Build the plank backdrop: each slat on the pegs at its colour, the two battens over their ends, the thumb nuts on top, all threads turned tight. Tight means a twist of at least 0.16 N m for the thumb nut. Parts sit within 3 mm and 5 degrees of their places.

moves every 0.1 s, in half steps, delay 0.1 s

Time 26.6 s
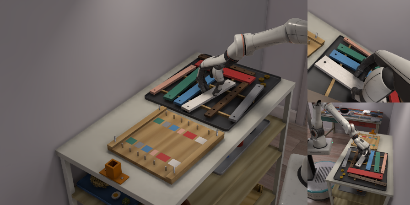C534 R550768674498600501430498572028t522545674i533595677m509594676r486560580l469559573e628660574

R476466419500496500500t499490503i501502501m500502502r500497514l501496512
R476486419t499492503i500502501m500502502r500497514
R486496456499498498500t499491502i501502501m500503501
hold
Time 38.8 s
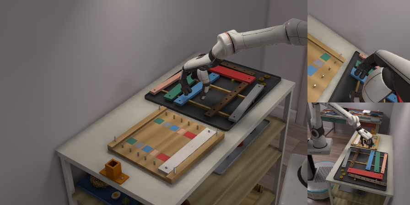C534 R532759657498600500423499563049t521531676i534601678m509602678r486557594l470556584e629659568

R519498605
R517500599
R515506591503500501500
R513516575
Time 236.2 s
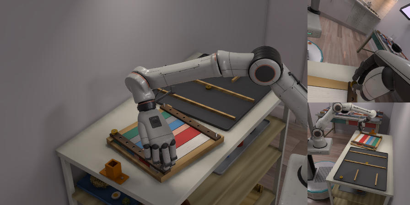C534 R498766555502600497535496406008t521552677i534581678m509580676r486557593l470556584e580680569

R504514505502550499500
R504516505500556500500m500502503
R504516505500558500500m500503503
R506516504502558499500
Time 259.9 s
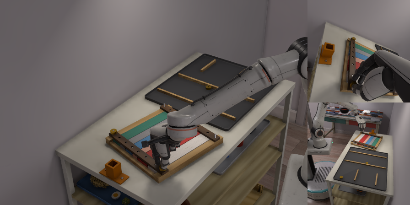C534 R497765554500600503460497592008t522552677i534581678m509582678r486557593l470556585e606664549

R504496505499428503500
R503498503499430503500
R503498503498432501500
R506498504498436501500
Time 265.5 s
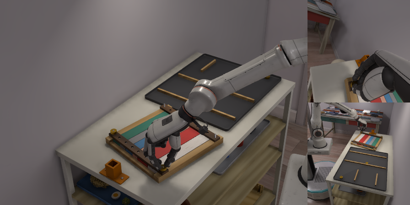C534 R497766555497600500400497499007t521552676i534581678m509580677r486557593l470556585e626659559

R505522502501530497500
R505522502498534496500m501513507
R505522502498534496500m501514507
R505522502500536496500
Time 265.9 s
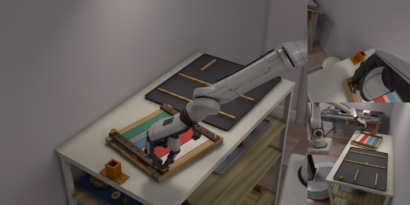C534 R497766554496600500402496522007t521552676i534581678m509580678r486557593l470556585e626659558

R505522502500544496500
R503522503501554497500m500514506
R503522503501558497500
R503522503501558497500
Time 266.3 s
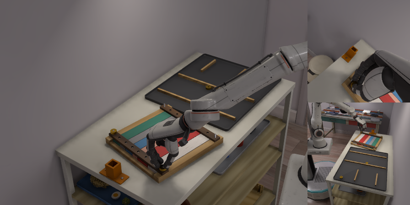C534 R497766554496600502416496554007t521552676i534581678m509581678r486557593l470556585e623659556

R504522505498558496500m500510504
R502514504499558498500t500499501m500492496
R501514502501558497500t501499501m500489495
R498512501503558497500t502498501m500491496
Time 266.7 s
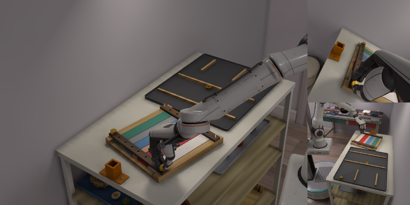C534 R497767554498600502447497585010t519553676i534581678m509588681r486557593l470556585e614661552

R498512501502558499500t503498501m500496498
R499512503502558499500t505498501
R501512502501550497500t506499501
R500512500501536497500t507499501m500498499
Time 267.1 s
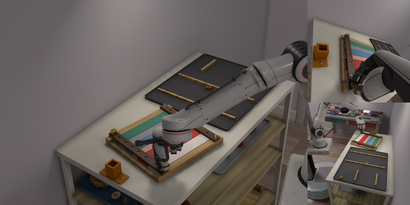C534 R497767554500600503487497599009t517551676i534581678m509582678r486557593l470556585e602667548

R501512502502520499500
R501512502502508499500t508500501
Ri499500500
Rt508501501
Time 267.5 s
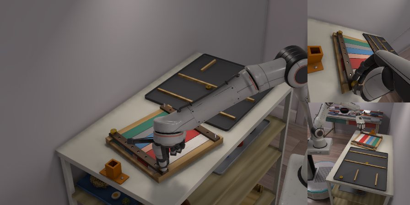C534 R497767554501600503499497600010t519550677i534582678m509582678r486557593l470556585e596669546

Rt508501500
R499508503t508498500i500502499m499501499
R496488506t508497500i500504499m499502500
R492470512t508497500m499503500
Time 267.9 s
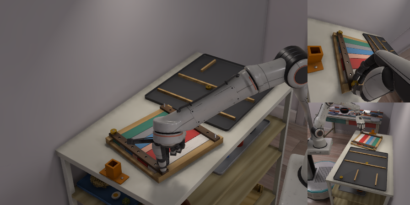C534 R497767554501600503499497600013t524548677i533583678m509583677r486557593l470556585e596670546

R483464526501496502500t500499499m500502500
R475474534501490502500t495500499i500500501m501501500
R479488528500478500500t494501500
R486494519500468500500
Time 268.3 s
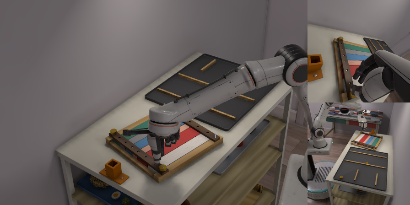C534 R492761560501600504494496600017t524547676i533586678m509585678r486557593l470556585e596669548

R490494519499464503500
R489496520499462503500t499500500
R487496521501462502500
R485496521501462502500
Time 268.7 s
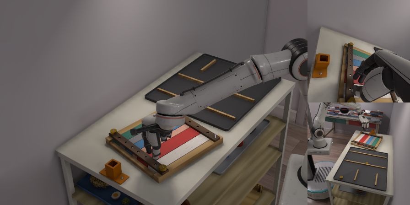C534 R489761564500600503466497594016t522548677i533585678m509585678r486557593l470556585e602666551

R482498525499464503500
R480498530499464503500
R478498531499464503500
R478496531499462503500
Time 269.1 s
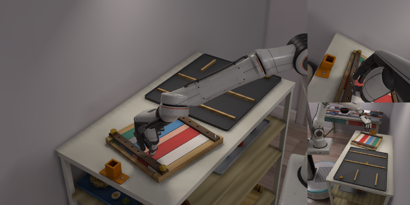C534 R484761569500600503441498581016t521548677i533585678m509585678r486557593l470556585e606664554

R478498531499462503500
R478498531500464504500
R478498531499464503500
R478496531499462503500
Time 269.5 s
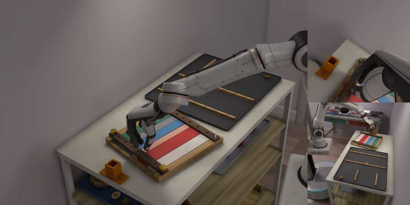C534 R478761575499600502421498561016t521548677i533585678m509585678r486557593l470556585e607663558

R476498531499462503500
R476498531499464503500
R478498531499464503500
R478496531499464503500
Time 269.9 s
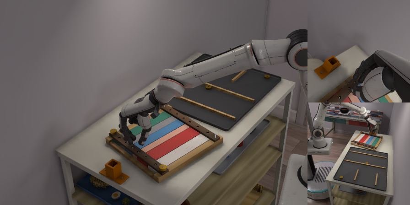C534 R473761582498600501407498536016t521548677i533585678m509585678r486557593l470556585e605664562

R477496529499466503500
R477498529498464501500
R477498529497464503500
R476496531497464503500
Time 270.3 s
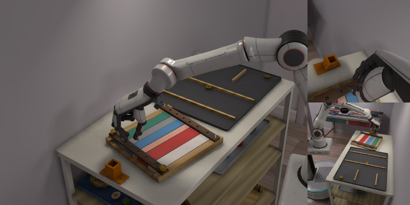C534 R467761589498600501400498509016t521548677i533585678m509585678r486557593l470556585e600667567

R476496531498464501500
R475498530498462501500
R476500527496462502500
R480498525496464502500
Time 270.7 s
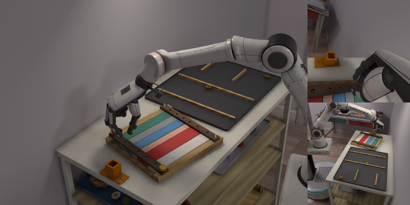C534 R461761596498600499403498477016t521548677i533585678m509585678r486557593l470556585e589675576

R482498525498464501500
R485500521498464501500
R488500518498464501500
R489500515498464501500
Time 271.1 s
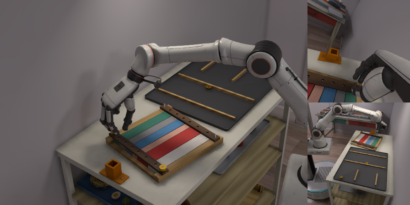C534 R457761600498600498411498454016t521548677i533585678m509585678r486557593l470556585e582682581

R491500515500464500500
R491500515500466500500
R484502519497476499500
R479506528497488499500
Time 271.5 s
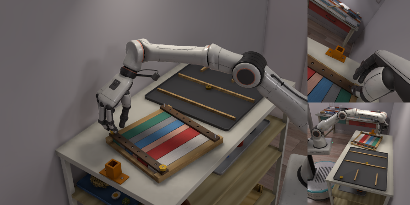C534 R454761604498600498426497432016t521548677i533585678m509585678r486557593l470556585e573695588

R479514528
R483518522500500500500
R490516513
hold
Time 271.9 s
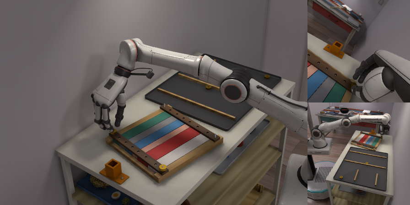C534 R450765609499600497429497430016t521548677i533585678m509585678r486557593l470556585e563716594

hold
hold
hold
hold
R504500498
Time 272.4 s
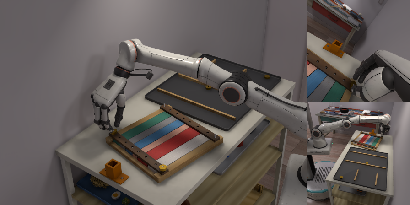C534 R449765609499600497429497430016t521548677i533585678m509585678r486557593l470556585e563716594

hold
hold
R504498500501500502500t500502500i500498500
R509500501
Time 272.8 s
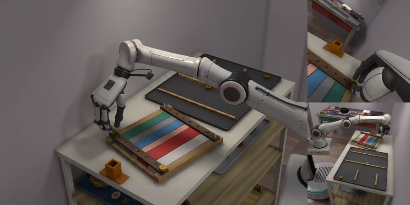C534 R450765609498600497429497430016t521548677i533585678m509585678r486557593l470556585e564714594

R509502501501500502500t500506499i500497499m500498500r500500499l500500499
R504506500t500502500i500497500r500500501l500499500
R502508499t500502500i500498500m500499500r500500501
R502508499t501507498i500496499m500497499r500500498l500500498
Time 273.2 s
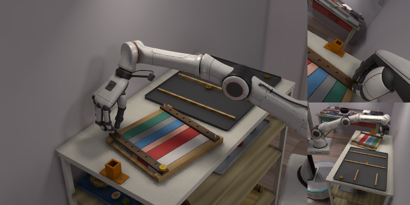C534 R450766609498600498429497430009t521552677i533582678m509583678r486557594l470555584e565710593

R502510499500504500500t500501499i500499499m499500500r499500500l501500500
R503516501500508500500t500498500i500501500m500498501r500500501l500500501
R503516503500516500500t499497501m500502501r500500501
R505516502500526500500t500503500i500498500m500500501r500500498l500501499
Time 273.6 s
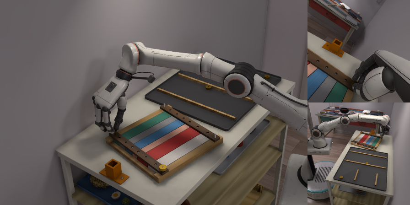C534 R450767609497600497426496433005t522555675i533581678m509581676r486557594l470555585e566708593

R505516502500538500500t500508498i499495499m500498500r500500496l501501496
R504516500501548497500t501511497i499494498m500496499r500500496
R504516500501552497500t500509497r500500496l501501496
R504516500500554500500t500506498i500499500m500497500r500500496l501501496
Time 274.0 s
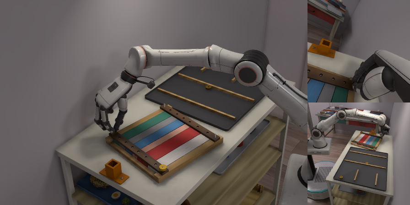C534 R450767609497600498409496459000t522557675i533576676m509581676r486557590l470556581e574693588

R504514498500554500500t500503499i500500501m500500501r500501496
R504516498502552499500t500501500i500501500m500501501r500501496l500501497
R504516500501550497500t500499500i500502500m500502501r500501496l500501497
R504516500501548497500t500497501m500503502r499501497
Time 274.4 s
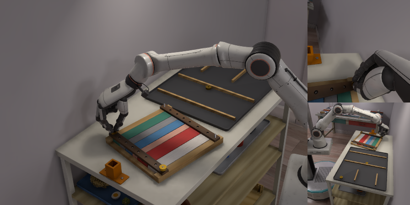C534 R450767609496600499400496498000t522558675i533577677m509580675r486558585l470558576e581683581

R504516500502546499500i501502501r499501500l500500501
R504516500502546499500t500499500i501500500m500501501r500501502
R504516500501544497500t501500500i500499500r500501500l501500500
R504516500501546497500t501500500r500501498
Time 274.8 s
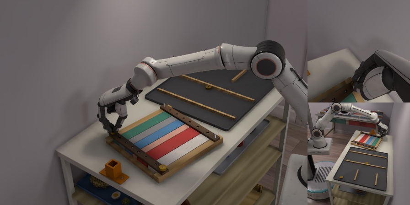C534 R450767609495600501405495532000t521558675i534579677m509580675r486559584l469558576e583679575

R503516501501546497500t501502500m500500501l501500498
R503514501501538497500r500501497l500501498
R503514501501528497500l500501498
R505514502502518499500t501501500r499502498
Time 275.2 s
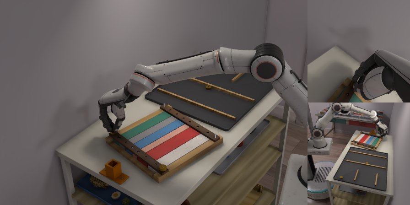C534 R450767608496600502419496558000t521558675i533578677m509580675r486560581l469559574e582679571

Rt501499500i500501500r499501500
Rt501497501m500501502r500500502l501499501
Rt501496501i500502500m500502502r500499503l501498503
R504512500t501497501i500501500m500502502r500499504l501498504
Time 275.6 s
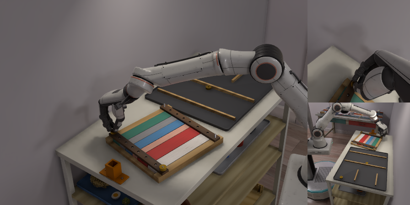C534 R450767609496600503422495562000t521558675i533578677m509580676r486560582l469559574e581680570

R504504500r500499503
R504494500t501499500m500501501
R504490500497500499500i500499500r500500499l501500499
R503490501497498499500t500495502i501502501m500501502r500498507l500499506
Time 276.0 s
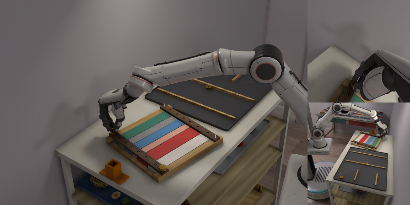C534 R450766608497600503422496562002t521557675i533579677m509581677r486559585l470557577e581680570

R503492501500488500500t500495502m500501501
R503496501500474500500r500499507
R505496502500462500500l501500502
R503496501500456500500
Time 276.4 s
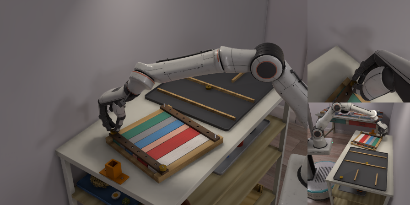C534 R450765608497600502414497551008t521552677i534581678m509581678r486557593l469556583e582679571

R503496501498454501500
R503498501498454501500l500500501
R502498504499456503500
R501496502498454501500
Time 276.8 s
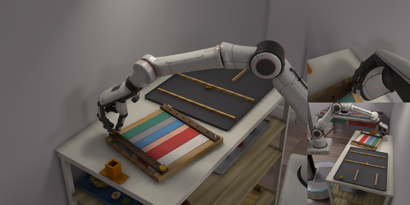C534 R451765609497600502402497519008t521552677i534581678m509581678r486557594l470556585e583679576

R503496501498450501500
R501498502496448502500
R501498502496444502500
R501498502498440501500
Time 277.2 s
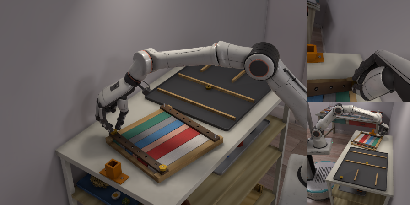C534 R450765609497600501402497481008t521552677i534581678m509581678r486557594l469556585e580684581

R503496501498444501500
R503498501497448499500
R501498502497454499500
R501500502497462499500
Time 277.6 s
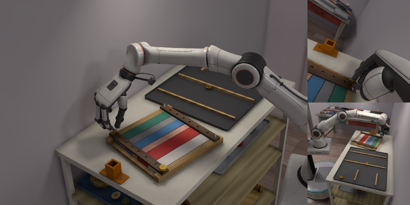C534 R450765609497600499421497439008t521552677i534581678m509581678r486557594l469556585e570700591

R504504500497474499500
R504512498497488499500
R504514498497500499500
R504516498499506498500
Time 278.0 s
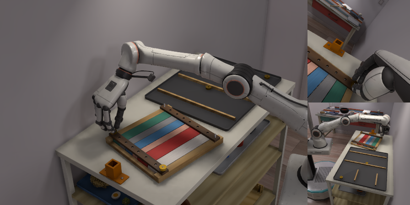C534 R450766609497600498429496430008t521552677i534581678m509581677r486557594l469556585e566709593

R504516500499512498500
R504516500499520498500m500500501
R504516500499532498500
R506516500501544497500m500500502
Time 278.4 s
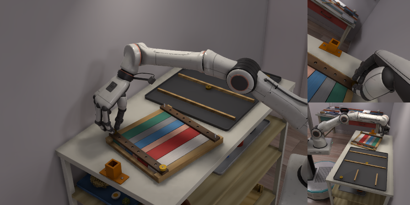C534 R450767609496600498421496439008t521551677i534581678m509581676r486557594l469556585e569703592

R506516500501550497500
R506516500499552498500m500501503
R507518501500554500500t501501499
R507518501501554497500
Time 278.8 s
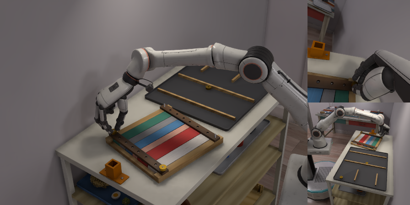C534 R450766609496600498404495473008t521551677i534581678m509581677r486557594l469556585e577689585

R507520501502552495500
R507520501503550497500m499501502
R508520503501546497500t500499501
R508520503500546496500
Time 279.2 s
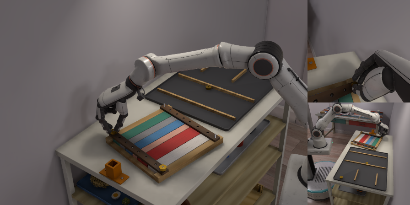C534 R450766608495600500401495511008t521552676i534581678m509581678r486557594l469556585e582681578

R509520505500546496500
R510522503500546496500
R510522504500546496500
R509520505500542496500
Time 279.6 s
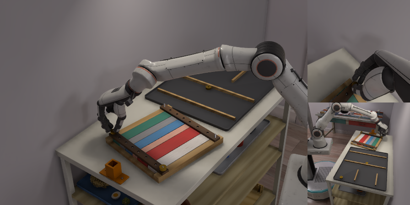C534 R449766608495600501410495544009t521551677i534581678m509582678r486557594l469556585e583679573

R509520507500536496500
R503508503502524499500t500503499m500497500
Ri499499500m500497499
Rt501505499
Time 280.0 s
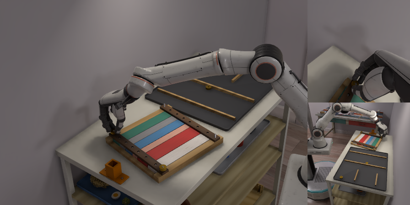C534 R450767608495600502422495562013t521549677i534582678m508584681r486557594l469556585e581680571

Rt501505499m500496498
Rt501506498m501496497
R505506502499502498500t501501498i499505499m501501497
R503500501498502496500t501494498i500513499m500508497
R503494501498500494500t501491499i499515499m500511498
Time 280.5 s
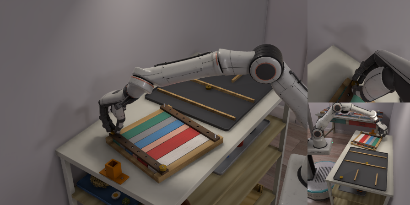C534 R450768608496600502422496562013t521549677i534582678m509584679r486557594l469556585e581680570

R503486501496500495500t501491500
R503484501t500496501i500501501m500503501
Ri501497501
hold
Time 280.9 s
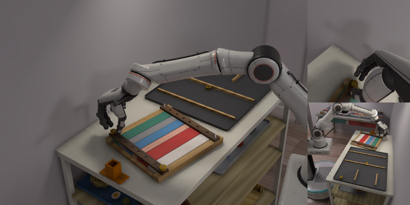C534 R450766609499600500422500563035t522539676i533597678m509594677r486557594l469556585e580681571

R501498502
hold
hold
hold
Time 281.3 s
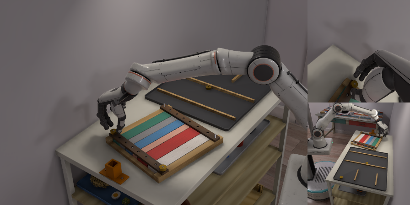C534 R450766609499600500422500563033t521540676i534593678m509594678r486557594l469556585e580681571

hold
hold
R503496501
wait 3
R501506497505500502500
R500514496506500504500
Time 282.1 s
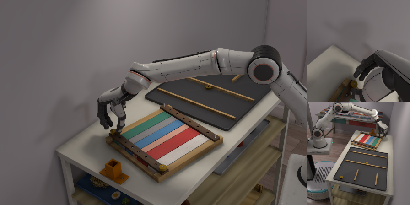C534 R450766609499600500422500563033t521540676i534593678m509594678r486557594l469556585e580681571

R502516495503500503500
R502510499
R503504501
R503500501
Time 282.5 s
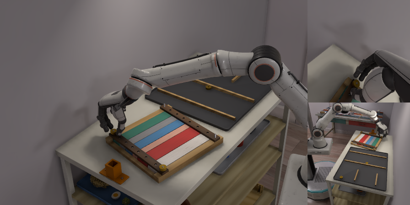C534 R450769608497600503422496563032t521540676i534593678m509594678r486557594l469556585e580681570

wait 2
Rt500504500i500495500m500496500
hold
Rt500499500i500495500m500495500
Ri500495500m500495500
